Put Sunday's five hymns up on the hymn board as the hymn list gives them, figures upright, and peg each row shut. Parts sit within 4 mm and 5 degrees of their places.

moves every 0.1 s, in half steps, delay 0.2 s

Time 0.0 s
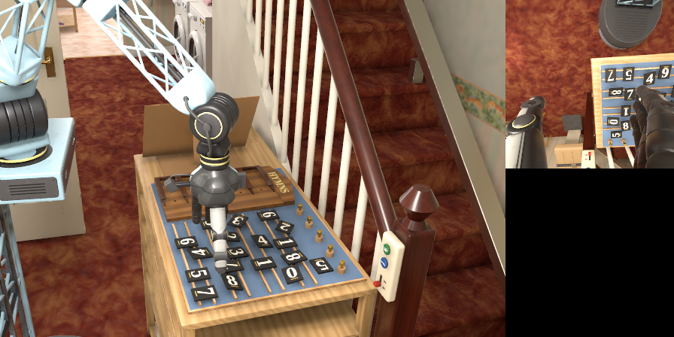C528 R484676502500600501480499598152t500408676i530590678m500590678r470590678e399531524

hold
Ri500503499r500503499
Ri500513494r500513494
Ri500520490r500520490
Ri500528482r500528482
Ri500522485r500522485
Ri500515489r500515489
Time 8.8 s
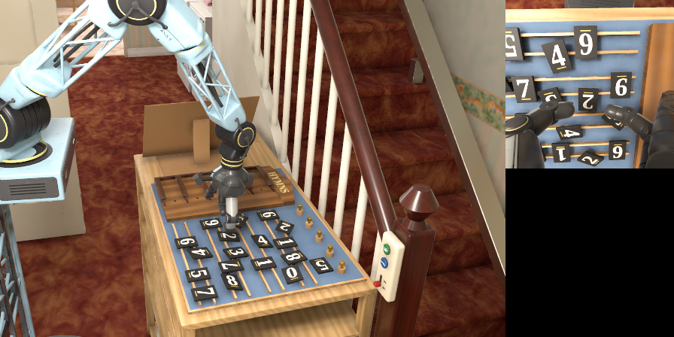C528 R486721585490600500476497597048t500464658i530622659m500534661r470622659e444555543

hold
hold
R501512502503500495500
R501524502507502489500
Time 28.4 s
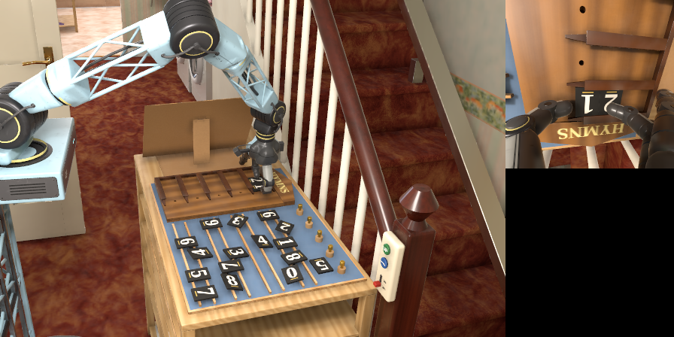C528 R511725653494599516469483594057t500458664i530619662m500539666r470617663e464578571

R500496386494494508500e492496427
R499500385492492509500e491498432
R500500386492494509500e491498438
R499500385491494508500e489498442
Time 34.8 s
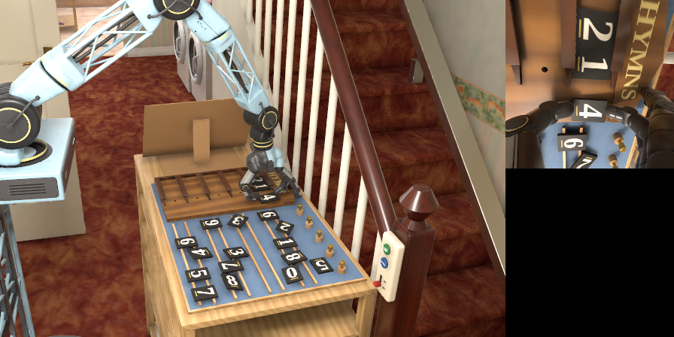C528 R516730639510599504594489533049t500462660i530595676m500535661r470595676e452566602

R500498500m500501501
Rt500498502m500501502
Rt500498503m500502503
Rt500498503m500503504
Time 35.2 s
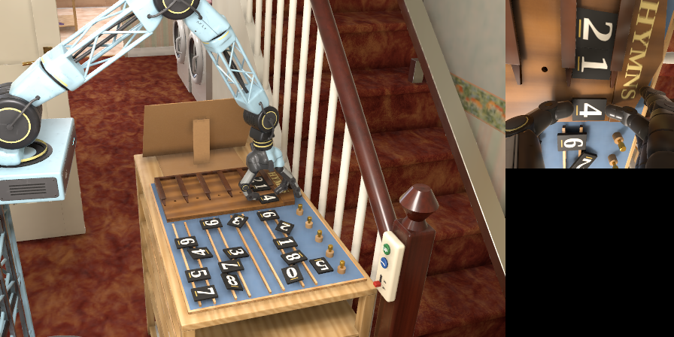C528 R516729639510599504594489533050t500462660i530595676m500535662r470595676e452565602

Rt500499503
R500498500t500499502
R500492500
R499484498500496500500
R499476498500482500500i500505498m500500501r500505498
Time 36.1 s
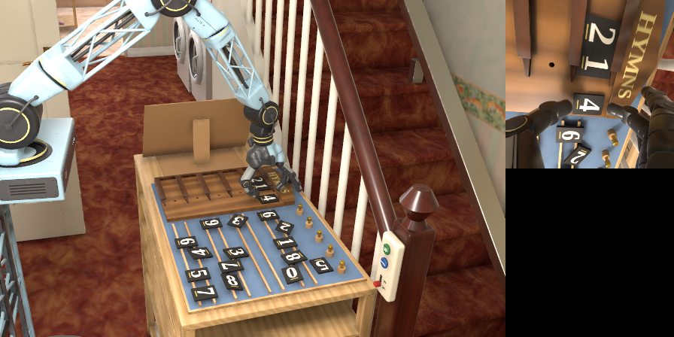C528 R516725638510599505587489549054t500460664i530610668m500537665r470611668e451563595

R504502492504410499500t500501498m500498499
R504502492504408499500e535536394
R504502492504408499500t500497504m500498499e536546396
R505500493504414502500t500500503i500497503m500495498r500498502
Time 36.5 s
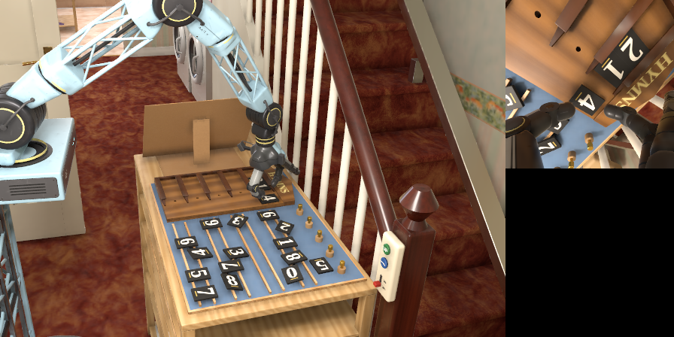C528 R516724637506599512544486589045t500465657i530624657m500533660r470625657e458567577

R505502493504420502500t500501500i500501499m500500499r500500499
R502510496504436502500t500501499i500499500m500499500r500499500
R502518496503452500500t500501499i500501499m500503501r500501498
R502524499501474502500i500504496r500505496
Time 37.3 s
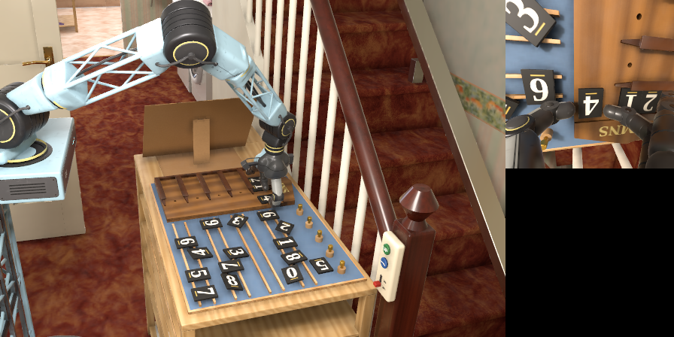C528 R517728636494598517469483594045t500465658i530622660m500532660r470622659e466582559

R492500522
R488500533i500503497
R484502544i500503497
R483500552i500503497
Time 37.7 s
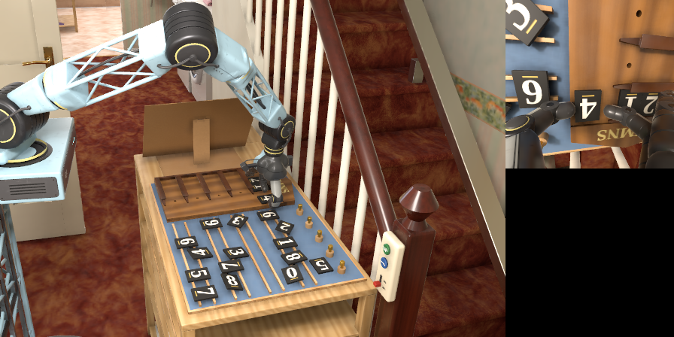C528 R516729639494598517470482594045t500465658i530620662m500533660r470625657e466583562

R483500558t500501500
R483500558i500506494
R481500556
R484500549i500507494
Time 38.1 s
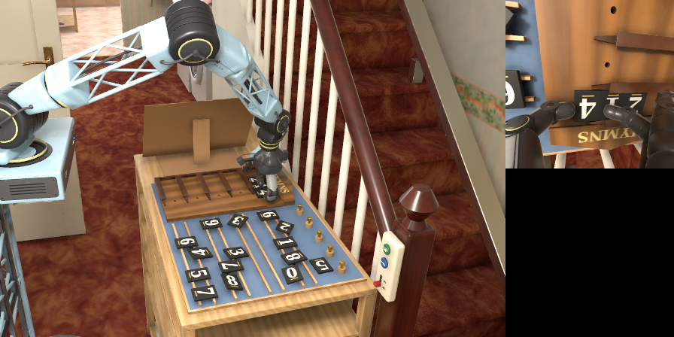C528 R513730649494598516470483594044t500465658i530618663m500533660r470625657e467582571

R486500543
R491500530i500503497e501504517
R495500519i500503497e502504509
R498500510e500502503
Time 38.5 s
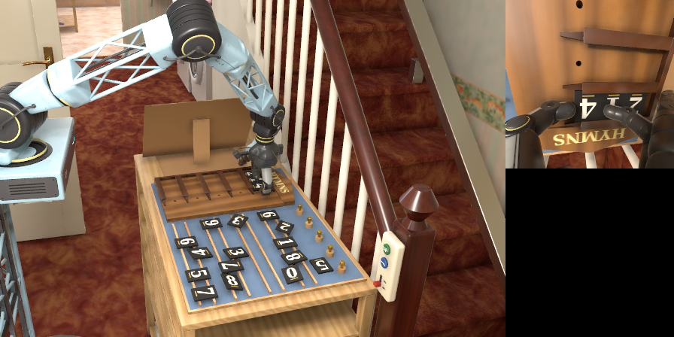C528 R510730658494598516470483594044t500465658i530622659m500533660r470625657e467582576

Ri500505496
hold
Rt500501499i500503497
Rt500498500m500498500
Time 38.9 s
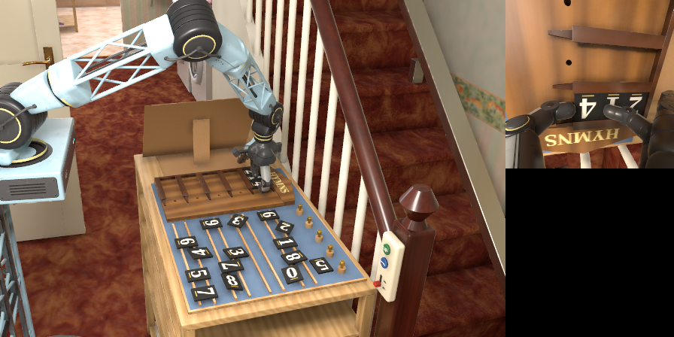C528 R509729661494598516470483594045t500465658i530623658m500533660r470625657e467583578

R500490500m500495500
R503476497m500492500
R513458484499500498500t500499501m500489500
R526452469t500502499m500498499r500499501
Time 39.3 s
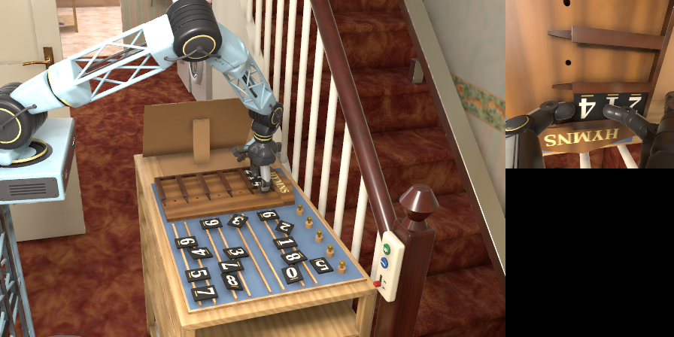C528 R509728661494598517470482594043t500463658i530625657m500530660r470625657e466582577

R545460445496500498500t500509498i500495504m500491496r500495504
R562476427494500499500t500503499i500500501m500499500r500500501
R571490416493500498500t500504500m500497501e506512457
R571496416493500498500t500505501m500499503
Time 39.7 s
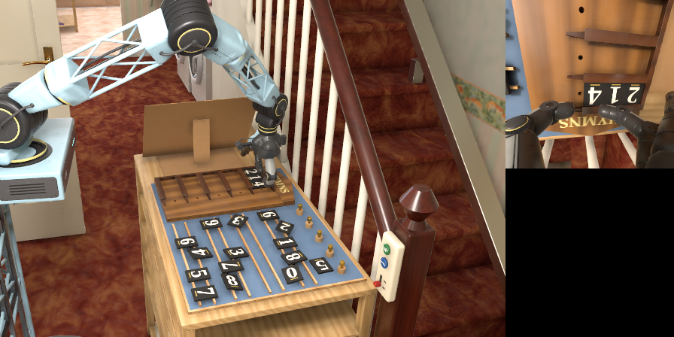C528 R514721655496599515469484594035t500465658i530624657m500523659r470624657e464578573

R571500416493500498500t500509501m500498501
R570500418493500498500t500506500i500501499
R563504425493502498500t500506500
R553504436493502498500t500504500
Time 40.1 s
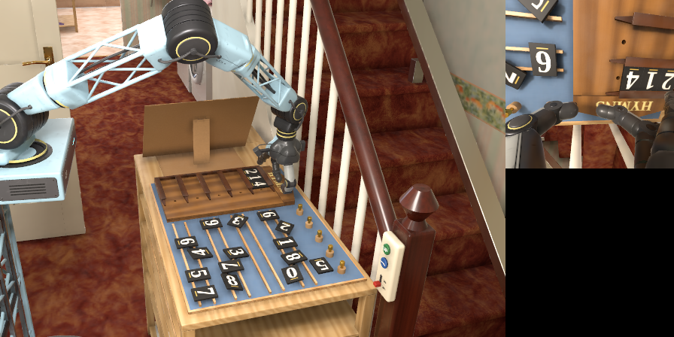C528 R529719638497599511469488594026t500471658i530624657m500520660r470624657e466581565

R539510456493500498500t500504500
R526510471t500504497i500498502m500492496r500498502
R510508487t500508495i500494505m500485492r500494505
R503502495t500500499i500501500m500499500r500501500
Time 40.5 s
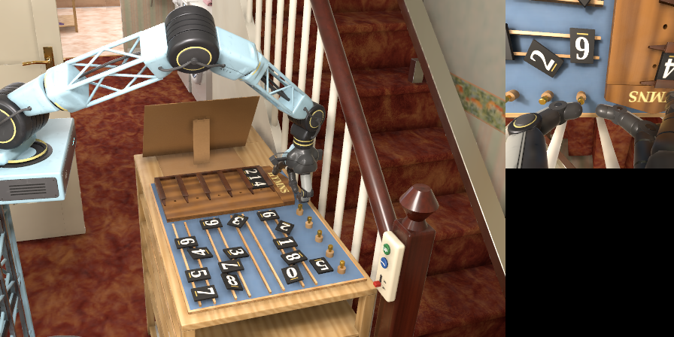C528 R541721624498600507469493595019t500477659i530625657m500519660r470624657e468586561

R500500500t500500501m500506503
hold
R500502500
R500512500t500499501
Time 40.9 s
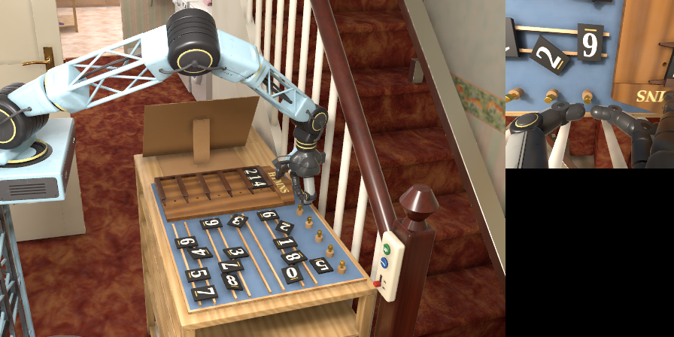C528 R542721623498600506469493595013t500480657i530625657m500516659r470623658e468586561

R500524500
R502528499
R502522499
R500512500
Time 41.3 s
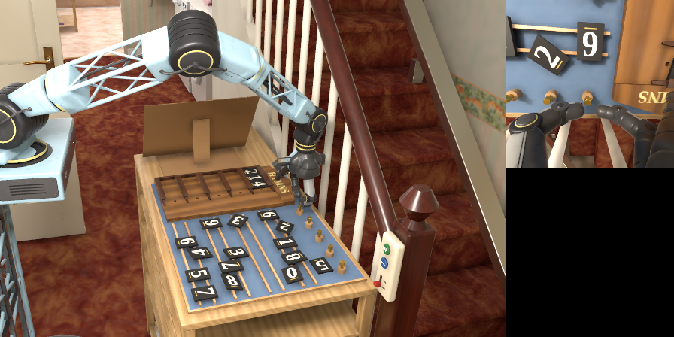C528 R542725623498600506469494595017t500479658i530625656m500519660r470624657e469588561

R498506501
R500504500
hold
Rt500502500m500499500
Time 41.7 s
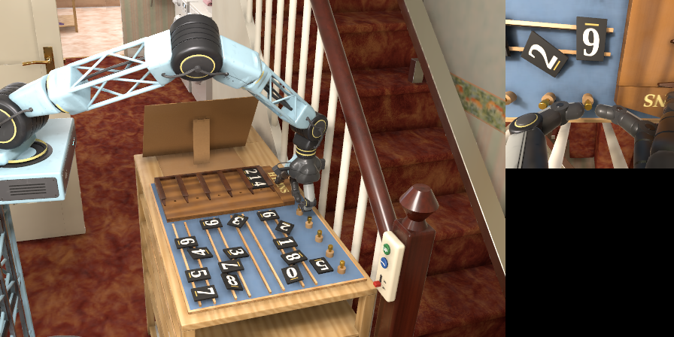C528 R542727623498600506469494595017t500479658i530625656m500519660r470624657e469590562

Rt500506500m500495500
hold
Rm500495500
Rt500504500m500495500
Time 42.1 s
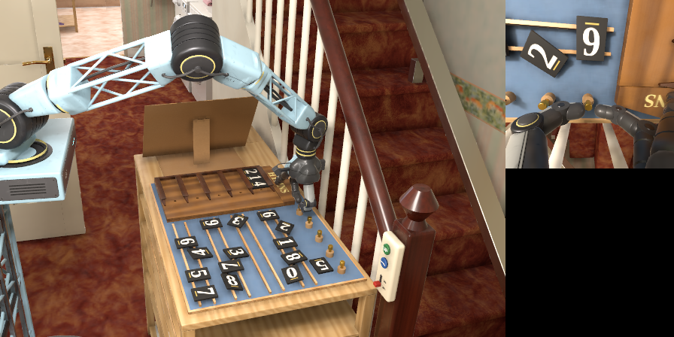C528 R542727623498600506469494595012t500481658i530625656m500517660r470624657e469590562

Rt500503500m500495500
Rt500500499i500499501m500498499
Rt500501498i500495504m500496497r500495504
Rt500502497i500493506m500495496r500493506
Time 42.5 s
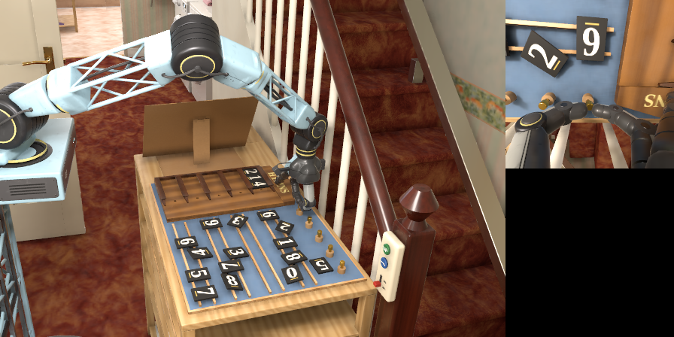C528 R542727623498600506469494595006t500484659i530625657m500514661r470624657e469590562

Rt500504498i500493506m500494497r500493506
Ri500492506r500492506
Ri500492506r500492506
Ri500492506r500492506
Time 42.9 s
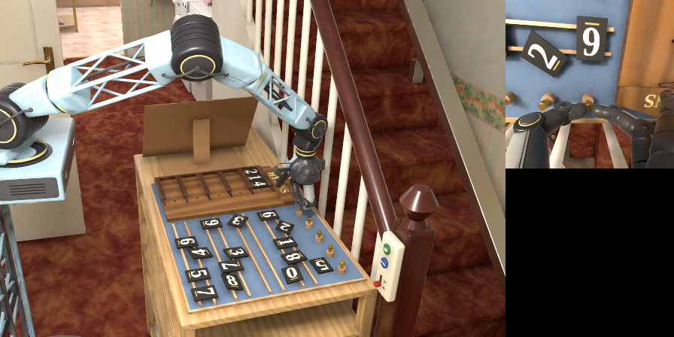C528 R542727623498600506469494595006t500484658i530617663m500513660r470617663e469590562

R500498500i500492505r500492505
R500494500i500492505r500492505
R498486501i500492505r500492505
R496468501i500492505r500492504e492482494
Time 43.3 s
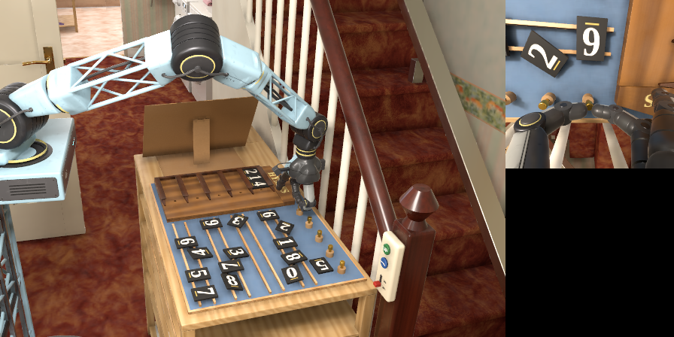C528 R542727623498600506469494595006t500484658i530607670m500513660r470607670e469589562

R489452509e488470494
R470456530e484462508
R449470552r500495502e483462524
R435486566e484464534
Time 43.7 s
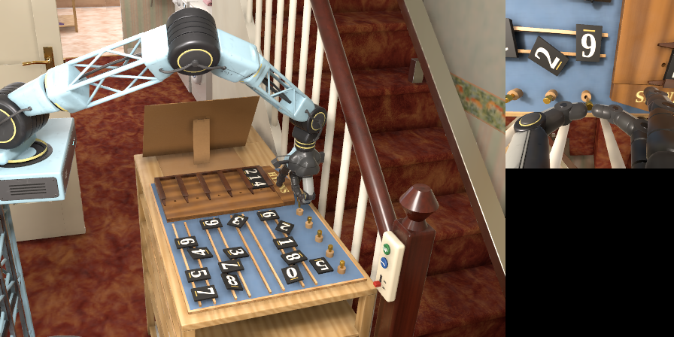C528 R541720624498600506469494595006t500484658i530600674m500513660r470599674e468586561

R432494566e486468537
R431498564e488474539
R434500564e488478539
R437502562e489482540
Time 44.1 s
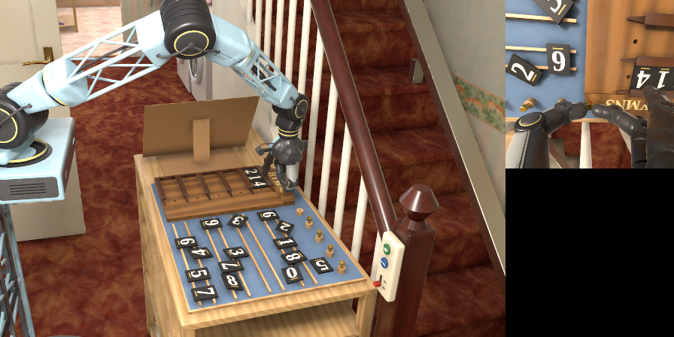C528 R526718638498600506469494595006t500484658i530599675m500513660r470595676e464577569

R443504557e492486538
R457508543e496492529
R472510528e499498521
R486508511e500502510
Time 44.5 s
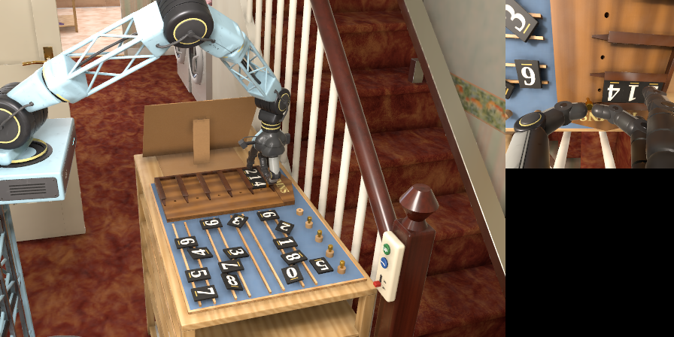C528 R515718649498600506469494595006t500484658i530599675m500513660r470595676e462574575

Re501502502
hold
R500500500
hold
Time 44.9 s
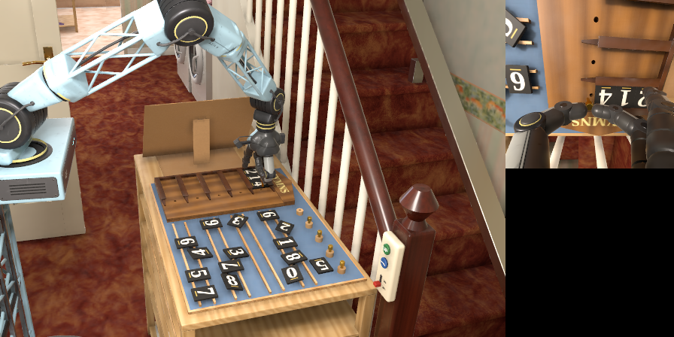C528 R512719651498600506469494595006t500484658i530599675m500513660r470595676e462574578

R498506507
R494512512
R496516511
R498514504
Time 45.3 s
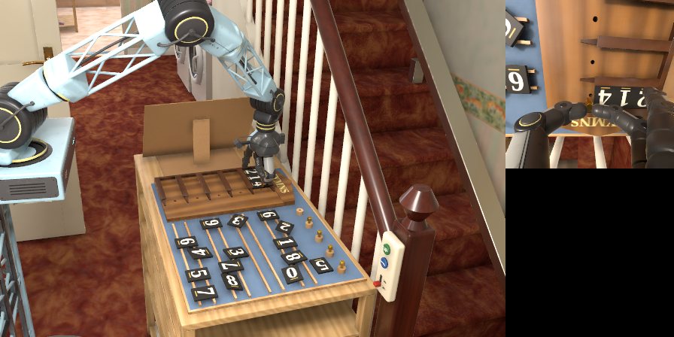C528 R512721653498600506469494595006t500484658i530599675m500513660r470595676e462575579

R500512500
R500510500
R500508500
R500508500
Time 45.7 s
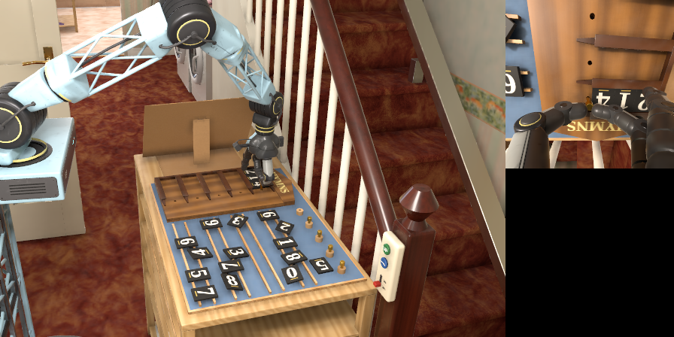C528 R512723653498600506469494595006t500484658i530599675m500513660r470595676e463576580

hold
hold
hold
hold
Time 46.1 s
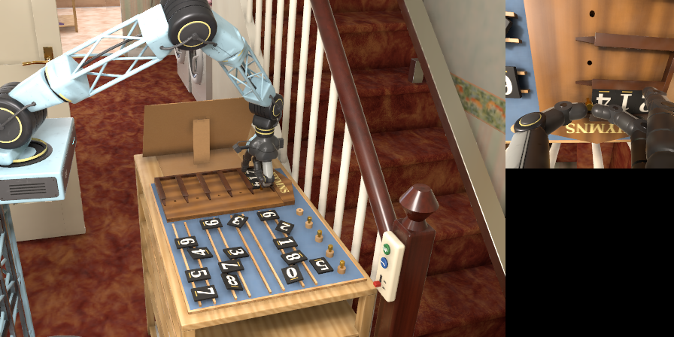C528 R512725653498600506469494595006t500484658i530599675m500513660r470595676e463577580

R500504497
R499508498
R500510500
R500506500t500503498m500495497
Rt500501499m500498499
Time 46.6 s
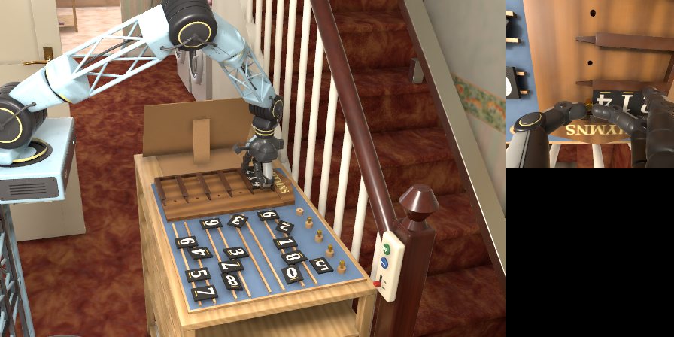C528 R512726653498600506469494595006t500484658i530599675m500513660r470595676e464577580

Rt500499500m500501500
R500502500
Rt500498500m500502500
Rm500502500
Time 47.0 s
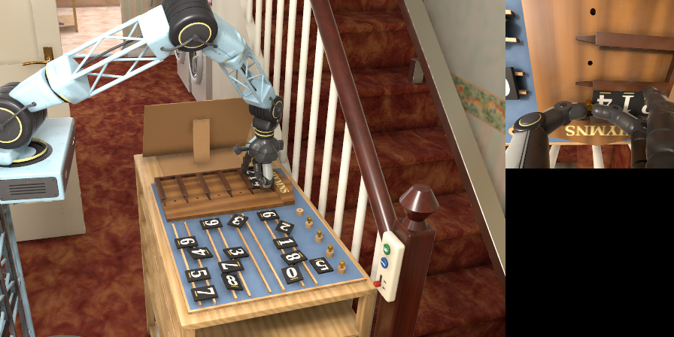C528 R512726653498600506469494595007t500484658i530599675m500513660r470595676e464578580

Rt500496500m500504500
Rt500496500m500504500
hold
Rm500502500
